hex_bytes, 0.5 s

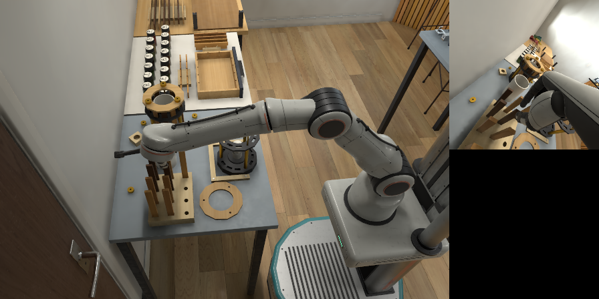R -197 908 706, 0 100 5, -10 -5 99, 4, tips 22 48 177, 23 84 178, 9 62 106, -14 57 94, -30 56 84. Base. Camera 1950, 0 77 64, 100 0 0

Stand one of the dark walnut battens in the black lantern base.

7F67F58977FD81B801F86800800800800800800800800800800800800800800800800800800
